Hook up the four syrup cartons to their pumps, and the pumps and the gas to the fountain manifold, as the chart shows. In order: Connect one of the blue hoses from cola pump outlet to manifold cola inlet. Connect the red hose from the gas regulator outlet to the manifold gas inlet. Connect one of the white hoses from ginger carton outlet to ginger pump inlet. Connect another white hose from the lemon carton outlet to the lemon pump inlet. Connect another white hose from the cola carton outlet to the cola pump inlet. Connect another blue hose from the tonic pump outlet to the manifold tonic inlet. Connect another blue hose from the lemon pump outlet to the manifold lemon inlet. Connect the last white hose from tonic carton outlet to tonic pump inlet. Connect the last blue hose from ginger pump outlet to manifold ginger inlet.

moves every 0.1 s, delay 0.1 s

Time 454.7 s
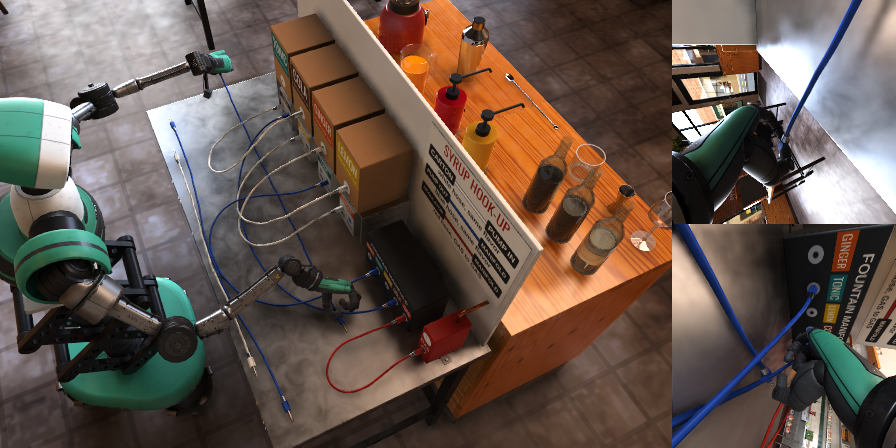C556 R510842404530568433590503543009t517529606i518564608m507543575r490541566l478539560e406814376 L394836647462568563409486461003t518465606i519441608m507455562r490457555l478458550e319797564

R493506497497499507500
R496509498498500504500
R499510499
R500511500
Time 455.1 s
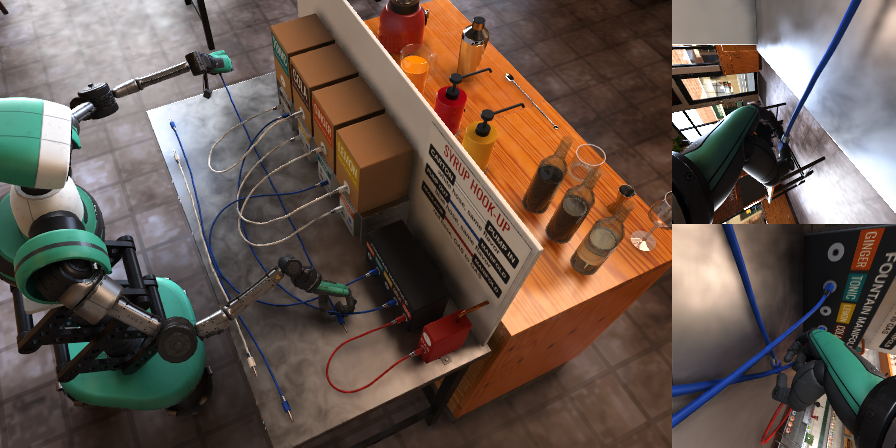C556 R507845402524568430589513544009t517529606i518564608m507543575r490541566l478539560e406813376 L394836647462568563409486461003t518465606i519441608m507455562r490457555l478458550e319797564

R500510500
R499507500
hold
Ri500501500m499501499
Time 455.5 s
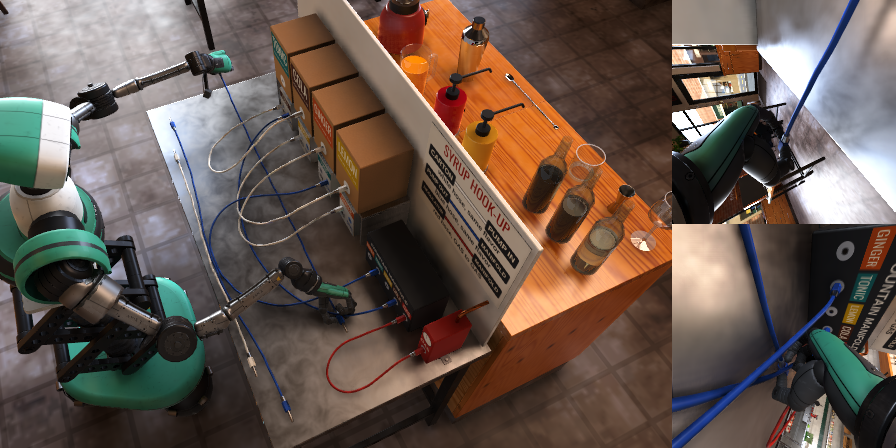C556 R507847402525567430589512543009t517529606i518564607m507543575r490541566l478539560e406814376 L394836647462568563409486461003t518465606i519441608m507455562r490457555l478458550e319797564

hold
Ri500501501 Lt502491495i500508495
R499506500t500503500i500498501
Rt500505500i500496501
Rm500499501
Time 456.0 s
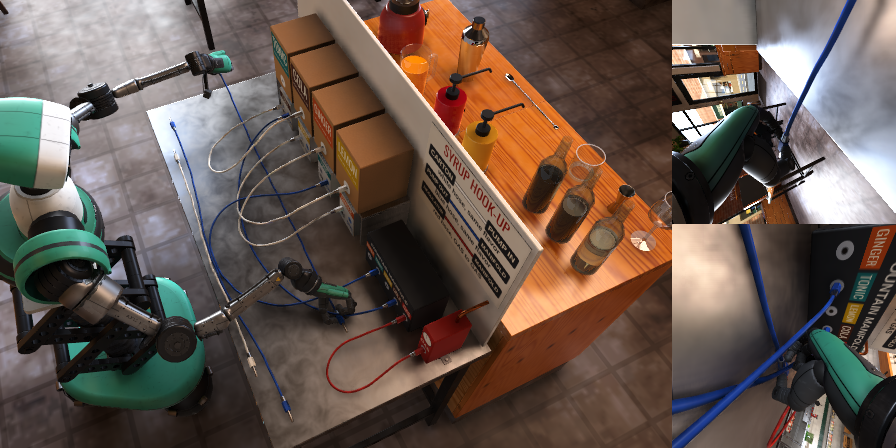C556 R507847402525567430589512543009t517530606i518564607m506544574r490541566l478539560e406814376 L394836647462568563409486461003t519466606i518441607m507455562r490457555l478458550e319797564

Ri500495500
Rt500497500
Ri501495500
Ri501495500
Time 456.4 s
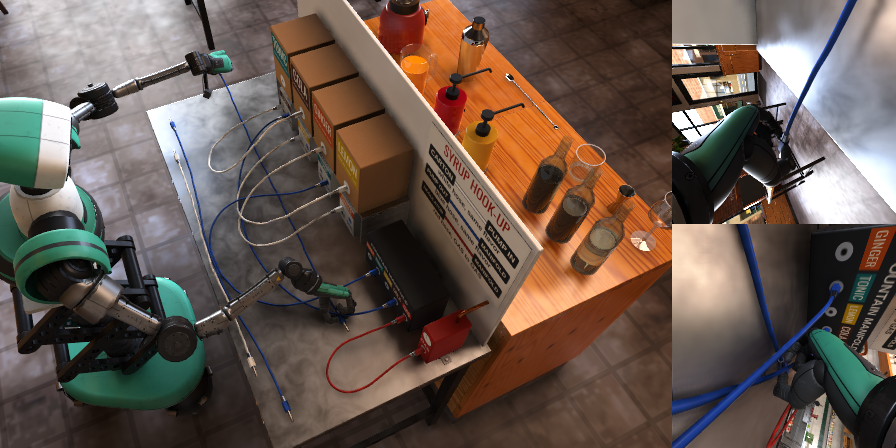C556 R508847402525567431589512544004t517533607i518562608m506543574r490541566l478539560e406814376 L394836647462568563409486461003t519466606i518441607m507455562r490457555l478458550e319797564

Ri501495500
Rt501509497i501492496m500501499r500500499l501500499
Rt502518492i503485491m500500497r500500497l501500497
Rt503524487i504480486
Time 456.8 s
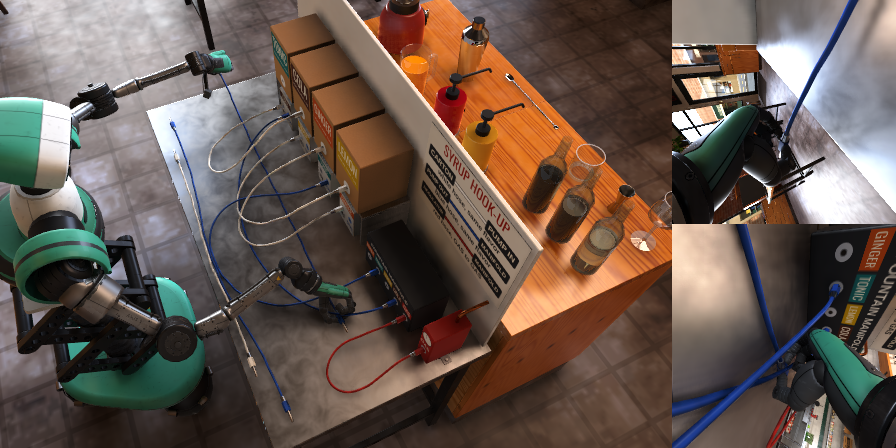C556 R508847403525567431589512544006t517530606i518559608m506543574r490541566l478539560e406814376 L394836648462568563409486460002t519466606i518441607m507455562r490457555l478458550e319797564

Rm500500497r500500497
Rt503523486m500500497r500500497l501500498 Lt500489495i501509496
Ri504479486m500500497l501501498
Rm500500497r500500497l501501498
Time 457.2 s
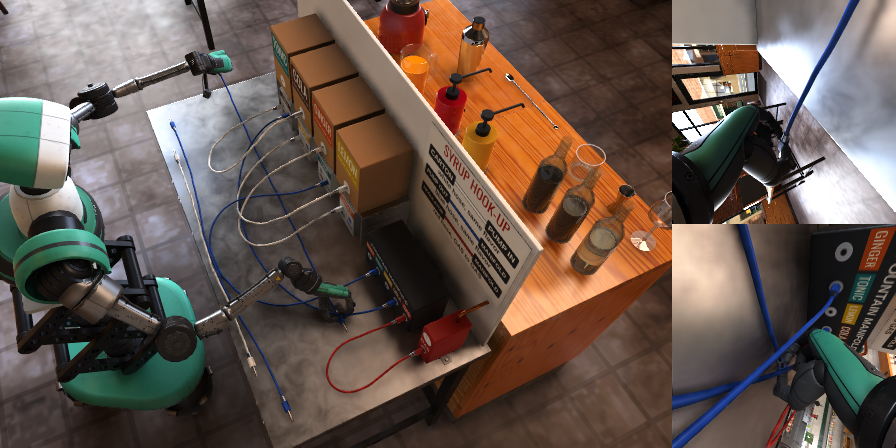C556 R507847402525567430589512544003t518533607i519559608m506543570r490540562l479539556e406814376 L394836647462568563409486461002t519466606i518441607m507455562r490457555l478458550e319797564

Rt503523485m500500497r500500497l500500498
hold
Ri505478485m500500497r500501497l500500498
hold
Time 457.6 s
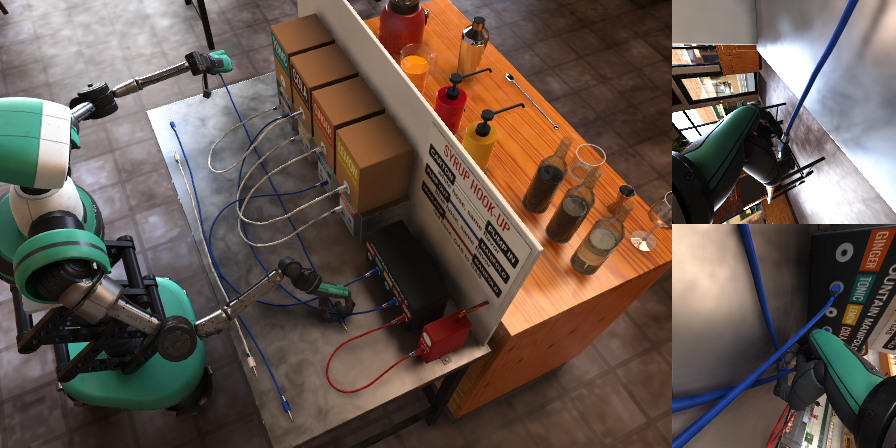C556 R507847402525567430589513544003t517533607i518559608m506543566r490540558l479540553e406814376 L394836647462568563409486461002t519465606i518441607m507455562r490457555l478458550e319797564

R501503499
R503497500m500501498r499501499l500501499
R508495503
R512496505
R510500505t501519488i504483489m500501499r500501499l500501499
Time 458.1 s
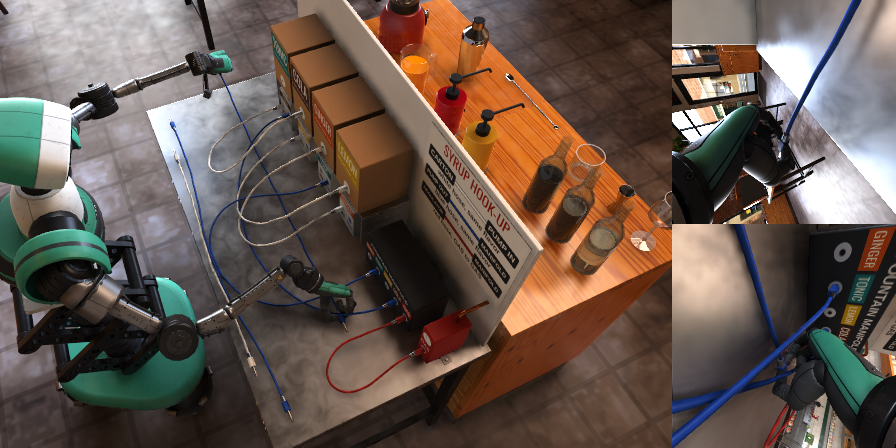C556 R509846403524568430589514544003t519533607i518558608m506544563r490542557l479541552e407813378 L394836647462568563409486461002t519465607i518441607m507455562r490457555l478458550e319797564

R506505504t500516491i503486492m500501498
R503506502t499513492i502489493m501500500
Rt499504497i501498497m500499505r500499502l501498502
Rt499494498i499509499m500498511r500498506l501498506
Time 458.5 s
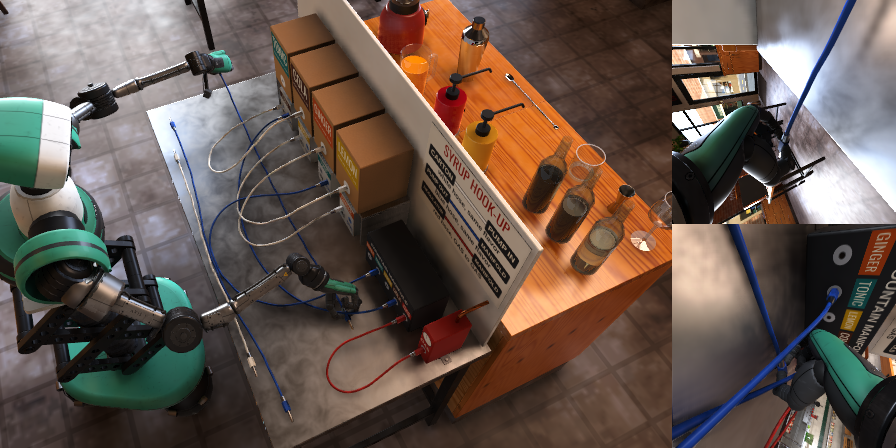C556 R512847405524567430589513543003t518533607i518558608m506545562r490542556l478542551e409812382 L394836647462568563409486461002t519465607i518441608m507455562r490457555l478458550e319797564

Rt499492500i499512500r500498509l501498508
Rt499489502i498513501m500500503
Rt500493501i499511501m500500502r500500504
Rt500497500m500500502r500500502
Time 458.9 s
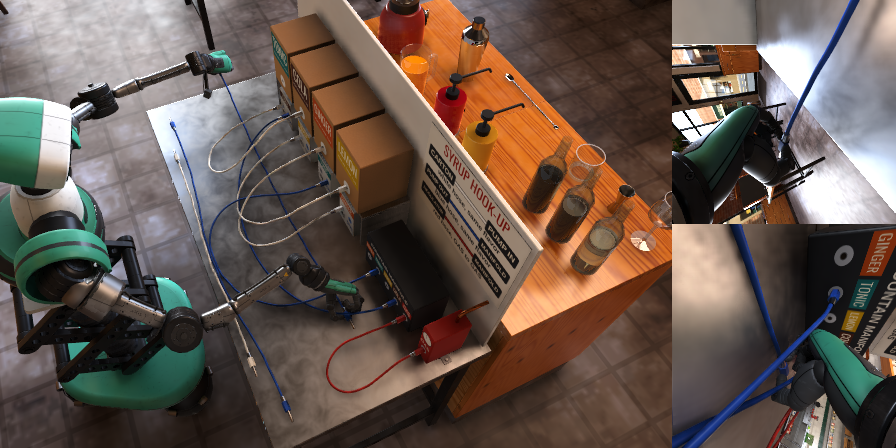C556 R512847405524568430589513544014t517526607i517567607m506543572r490540564l479539558e409812382 L394836647462568563409486461002t519465607i518441608m507455562r490457555l478458550e319797564

Rt500500499i499505501m500500503
R500497499
R500491499i500504501
R500487499t500505500i500496500
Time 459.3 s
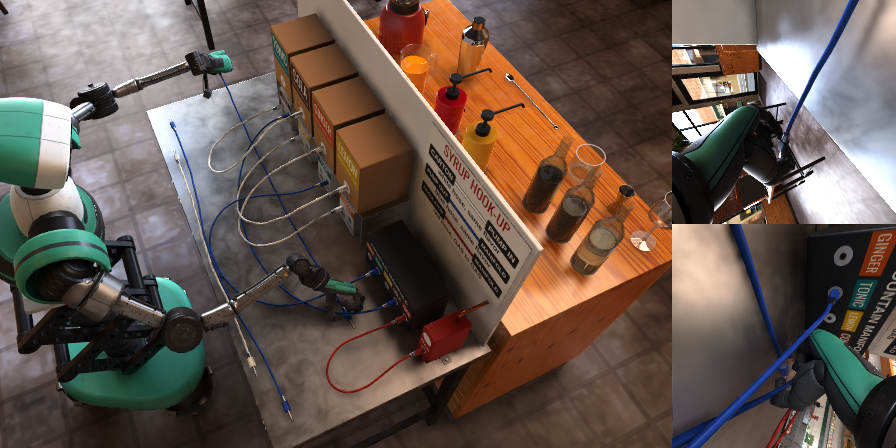C556 R512847405524568430589513544020t517523607i516574608m506543574r490540566l479539559e409812381 L394836647462568563409486461002t519465607i518441608m507455562r490457555l478458550e319797564

R499487500i501489500
R499489500t500504500
R500491500i501495500
R501493500t500499500i500498500
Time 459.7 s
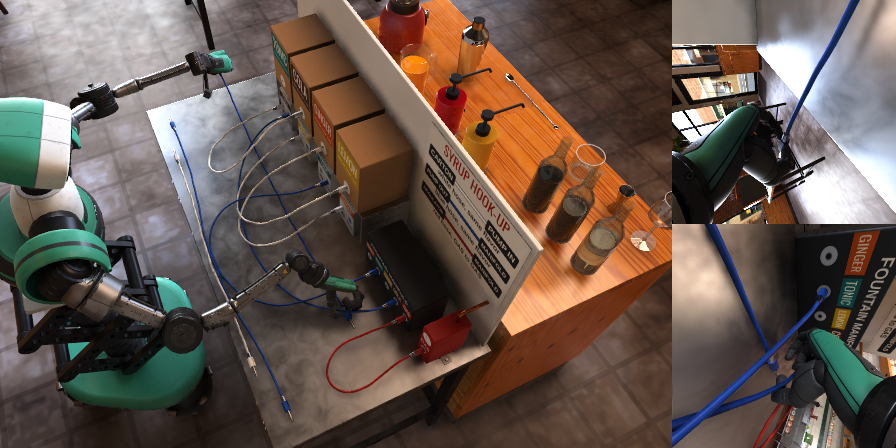C556 R512842405524567430589513544012t517527607i517567608m506543574r490540566l479539559e409811381 L394836647462568563409486461002t519465607i518441608m507455562r490457555l478458550e319797564

R500494500t501500500
R500495500t500502500
Rt500502498i501495498m500500499r500500499
Rt500502500i500499500m500500501r500500501
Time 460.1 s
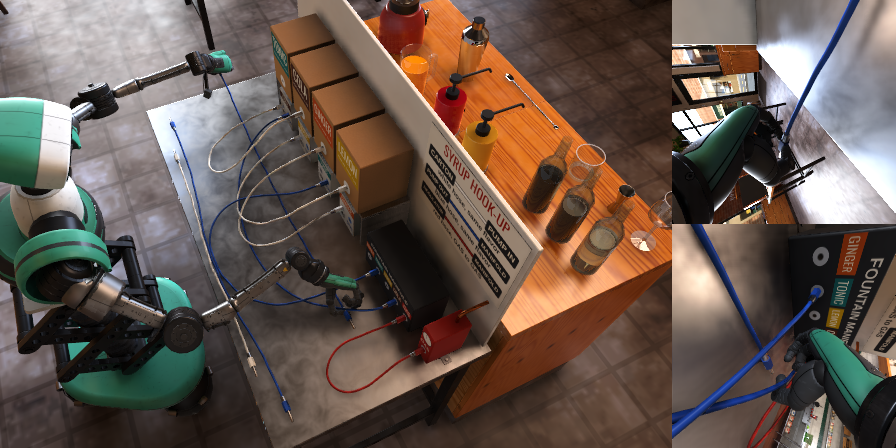C556 R512839405524567430589513544011t518528607i517565608m506543574r490540566l479539559e410811381 L394836647462568563409486461002t519465607i518441608m507455562r490457555l478458550e319797564

Rt500501500m500500501r500500501
Rm500500501r500500501
R499503500i500501500
R499507500500500501500
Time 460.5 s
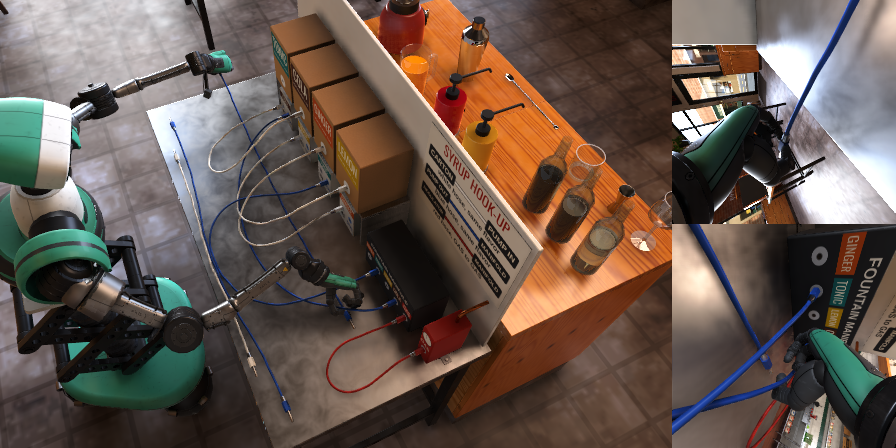C556 R512839405524567430589513544009t518529607i518564608m506543575r490540567l479539559e410811381 L394836647462568563409486461002t519465607i518441608m507455562r490457555l478458550e319797564

R500510500
R500511500
R499511500500499500500e499500498
R499511500
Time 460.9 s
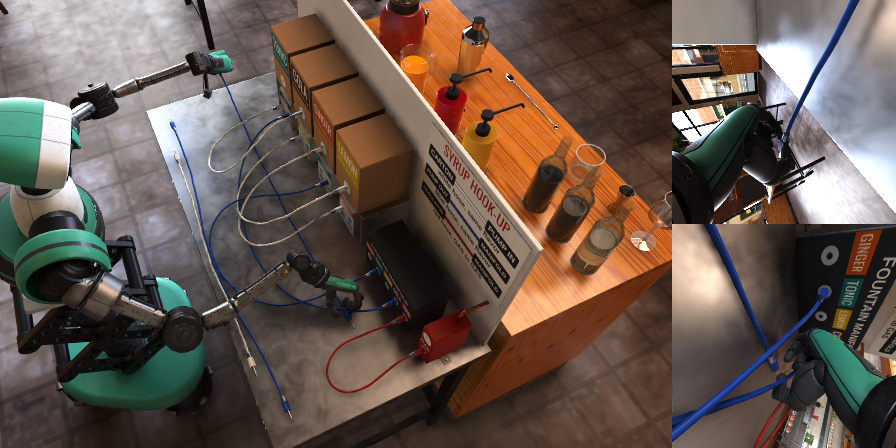C556 R512843405523568430589514543009t518530606i518564608m506543575r490540567l479539559e409811381 L394836647462568563409486461002t519465607i518441608m507455562r490457555l478458550e319797564

R500511500
R500512500
R500508500
R498507500
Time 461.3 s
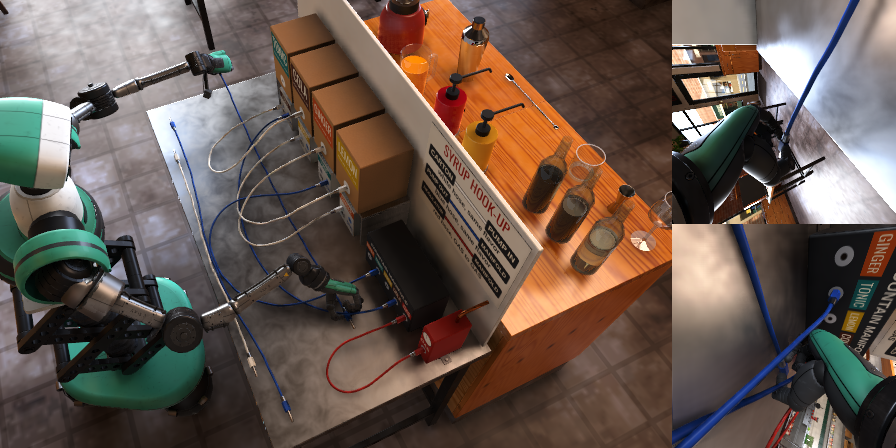C556 R512847405524567430589514544009t518530606i518564607m506543575r490540567l479539559e409812381 L394836647462568563409486461002t519465607i518441608m507455562r490457555l478458550e319797564

hold
R499507500i500501501
hold
Rt500501500
Rt500505500i500496501
R499507500499500502500
